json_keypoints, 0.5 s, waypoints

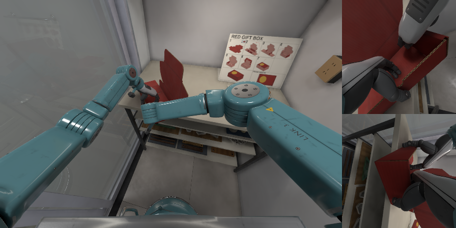R 556 1 830, 21 -61 -76, 92 39 -6, 20, tips 15 35 122, 20 71 125, 4 68 125. L 638 127 824, -3 19 -98, -39 90 18, 52, tips 16 -14 124, 21 -83 125, 5 -79 125. Base. Head 0 50. Camera 163 0 1305, 64 0 -77, 0 -100 0
{"right": {"points": [531.5, 74.0, 922.0, 538.3, -7.2, 831.7, 574.7, 8.4, 829.2], "thumb": [15.0, 35.1, 122.4], "index": [20.1, 71.3, 125.3], "middle": [3.7, 68.3, 124.7]}, "left": {"points": [641.8, 104.5, 941.8, 624.3, 159.2, 830.4, 652.5, 94.5, 817.4], "thumb": [15.8, -14.1, 124.4], "index": [20.8, -82.6, 125.0], "middle": [4.6, -79.2, 125.2]}, "base": [0.0, 0.0, 0.000], "head": [-0.001, 0.881]}

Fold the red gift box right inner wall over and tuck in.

{"right": {"points": [530.2, 66.4, 918.4, 542.2, -7.5, 823.8, 564.8, 2.1, 822.4], "thumb": [17.0, 50.9, 116.3], "index": [20.4, 53.7, 121.1], "middle": [4.4, 60.9, 122.7]}, "left": {"points": [641.2, 106.5, 925.6, 621.3, 164.9, 816.8, 648.7, 102.2, 800.8], "thumb": [15.7, -15.0, 124.3], "index": [21.4, -81.5, 125.8], "middle": [4.6, -79.3, 125.2]}}
